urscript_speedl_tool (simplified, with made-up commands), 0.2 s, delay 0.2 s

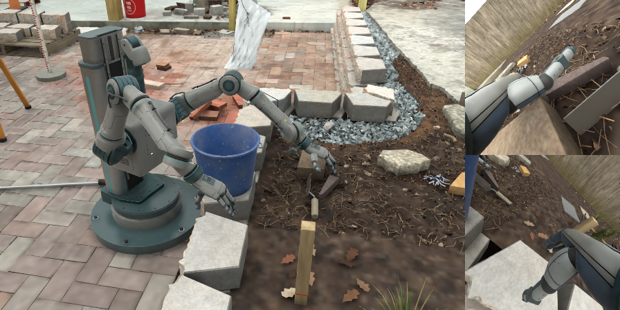R -69 819 1026, 0 100 0, 99 0 -15, 93, tips 15 -10 122, 21 103 119, 4 105 123, -13 105 119, -28 102 98. L 376 994 1491, 18 98 -5, -94 19 29, 35, tips 112 -56 53, 27 -106 118, 4 -105 123, -13 -106 119, -29 -101 98. Camera 1273, -1 52 85, 100 2 0

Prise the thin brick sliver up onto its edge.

right: speedl(in_tool([0.000, 0.000, 0.000, 0.00, 0.00, 0.00]), a=5)
right: rq_move(0)
right: set_thumb([0.000, 0.000, 0.000])
right: set_index([0.000, 0.000, 0.000])
right: set_middle([0.000, 0.000, 0.000])
right: set_ring([0.000, 0.000, 0.000])
right: set_little([0.000, 0.000, 0.000])
left: speedl(in_tool([0.117, -0.013, 0.004, 0.06, 0.03, 0.23]), a=5)
left: rq_move(165)
left: set_thumb([0.000, 0.000, 0.000])
left: set_index([0.000, 0.000, 0.000])
left: set_middle([0.000, 0.000, 0.000])
left: set_ring([0.000, 0.000, 0.000])
left: set_little([0.000, 0.000, 0.000])
